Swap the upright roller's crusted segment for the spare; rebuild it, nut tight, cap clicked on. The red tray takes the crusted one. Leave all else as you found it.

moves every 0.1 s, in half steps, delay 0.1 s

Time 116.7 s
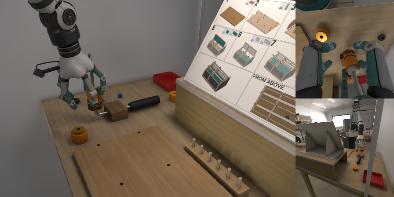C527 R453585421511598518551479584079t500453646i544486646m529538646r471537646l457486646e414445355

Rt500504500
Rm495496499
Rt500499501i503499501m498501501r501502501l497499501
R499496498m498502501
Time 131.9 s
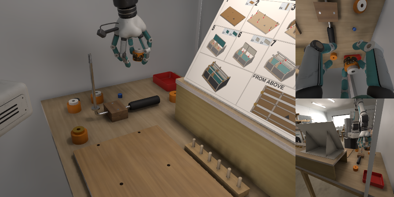C527 R490566460509597520542477588077t500454647i544486647m528537646r473537646l456486647e433445383

R488498472 B513498500
R489496474 B513499499
R489498476m488498498 B512499500
R491498480r512498498 B511499500
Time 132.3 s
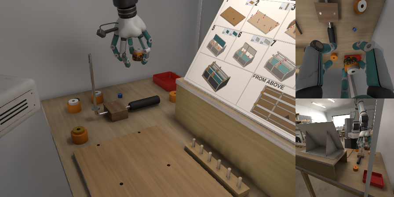C527 R490566460509597520542477588077t500454647i544486647m528538646r473537646l456486647e433443385

R491498480r512499498 B509499500
R493498481 B508499500
R494498483 B507499500
R495498487m487498498 B506499500
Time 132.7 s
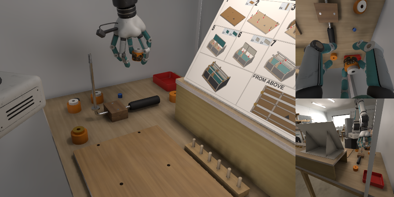C527 R490566460509597520542478588077t500454647i544486647m528538646r473537646l456486647e433442386

R497498491 B505499500
R497498492 B504500500
hold
R499498496
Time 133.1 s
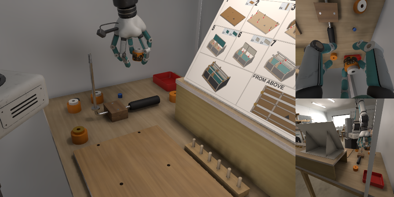C527 R490566460509597520542478588077t500454647i544486647m528538646r473537646l456486647e433441387

hold
Rm487497499r512499499
Rm486497499
hold
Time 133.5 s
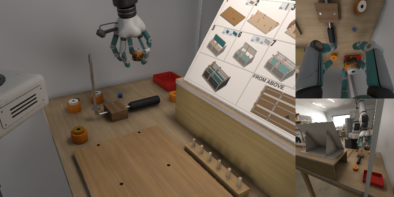C527 R490566460509597520542478588077t500454647i544486647m527537647r472538647l456486647e433441387

hold
hold
R510504505m487499497r513497497
R523510517500498500500
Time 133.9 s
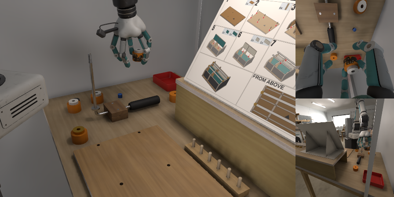C527 R491567461509597520542478588077t500454647i544486647m527537647r472538647l456486647e433442387

R539518533500496500500r514497497
R555522546500494500500
R566526555500494500500
R573528561502494499500m487499497
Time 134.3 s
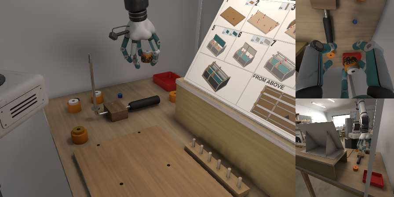C527 R502572471508598520539478590077t500454647i544486647m527537647r472538647l456486647e443449397

R575532562502494499500
R575536560502494499500r514497497
R570546558502492499500
R562554554502492499500
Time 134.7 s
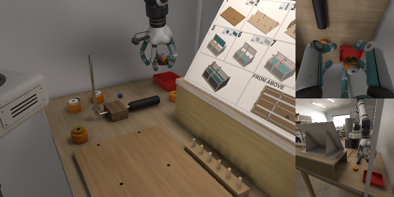C527 R517580484507598521534478592077t500454647i544486647m528537646r472537647l456486647e455463409

R546562539501494497500
R530562523501496497500
R512550510497498499500
R503534503496498501500m486499497
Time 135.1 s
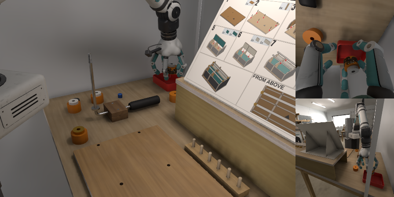C527 R525594491506598520531479593077t500454647i544486647m528538646r473537647l456486647e462477416

R497516499
R499502496500500500500
hold
Rm486498498
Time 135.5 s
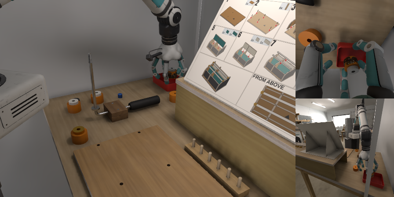C527 R525596491506598519530481593077t500454647i544486647m528538646r473537647l456486647e463478416

hold
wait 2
R497498499r514497497
Rm485498498
hold
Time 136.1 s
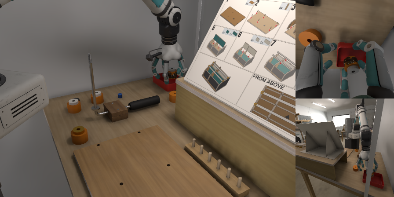C527 R525596491506598519530481593077t500454647i544486647m528538647r473537646l456486647e463478417

hold
R501508502m485497497
R504522505499498498500r515498497
R503536503
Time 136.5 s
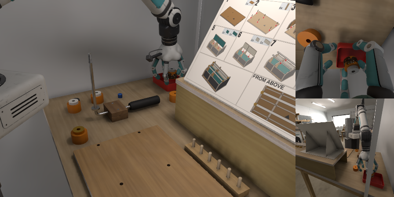C527 R525598491506598518530481594077t500454647i544486647m528538647r473537646l456486647e464480418

R501540502499500498500
R497532499
R497518499499500498500t500498500i501499500m486498497r514499498l498499500
R499506496t500497500i503499500m487500497r512501498l497499500
